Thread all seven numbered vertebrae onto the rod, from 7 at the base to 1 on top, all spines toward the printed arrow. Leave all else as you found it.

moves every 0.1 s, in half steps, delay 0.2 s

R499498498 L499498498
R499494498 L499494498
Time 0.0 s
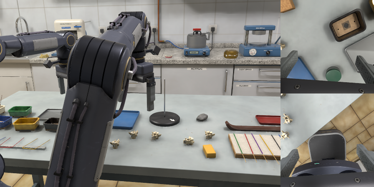C518 R495571436500600500573500432110e482524360 L426589515500600500427500568110e384529449

R500484496e500486500 L499484498e501486502
R500470496e500470500 L500470496e500470500
R499458498e501460502 L500456496e500460500
R499448498e500458504 L499446498e503458501
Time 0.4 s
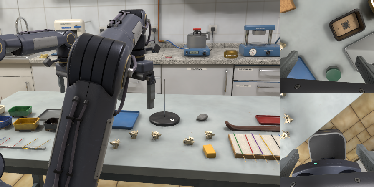C518 R495569436500600500573500432110e482523360 L426587515500600500427500568110e384528449

R501448497e501458502 L499446498e503458501
R501454497e501458502 L501454497e503458501
R501454497e501458502 L501454497e501458502
R498454496e501456502 L499454498e501458502
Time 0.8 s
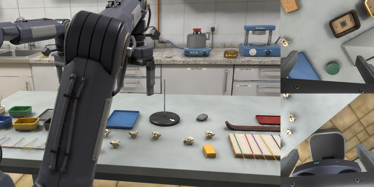C518 R495559436500600500573500432110e482514360 L426577515500600500427500568110e384519449

R498458496e500458500 L499458498e501458502
R499456498e500456500 L499456498e501456502
R499458498e501456502 L500456496e501456502
R501456497e501456502 L500454496e502456499
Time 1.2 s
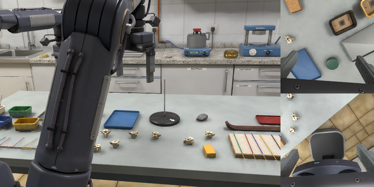C518 R495549436500600500573500431110e482505360 L426567515500600500427500568110e384510449

R500456496e500458500 L501454497e503458501
R498460496e500458500 L499460498e501460502
R498474496e502464499 L499476498e501464502
Re502480499
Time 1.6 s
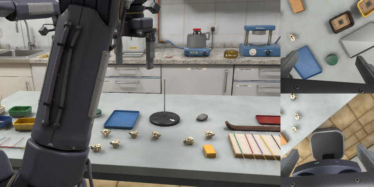C518 R495540436500600500573500432110e482496360 L426558515500600500427500568110e384501449

R501498497
hold
hold
hold
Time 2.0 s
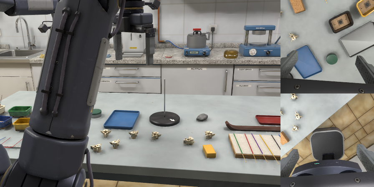C518 R495538436500600500573500431110e482491360 L426556515500600500427500568110e384496449

L503496501505500496460
L506498508509500491460
L511502519517500483460
L516504530520500477500
L519504535522500472460
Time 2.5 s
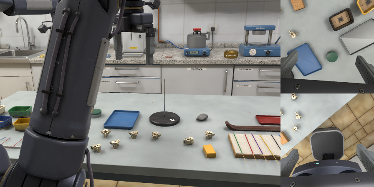C518 R495538436500600500573500432110e482491360 L427556516503600503427500568110e383496448

L522504538525498468463
L524506537524494467500
L526510532520492467500
L531522519515492466500
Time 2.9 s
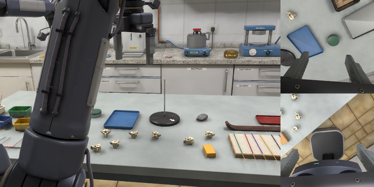C518 R495538436500600500573500432110e482491360 L431558524522596518427504568062e379495445

L536530505512490464500
L533532491507488464500
L529534482502486466500
L528534476497482466500
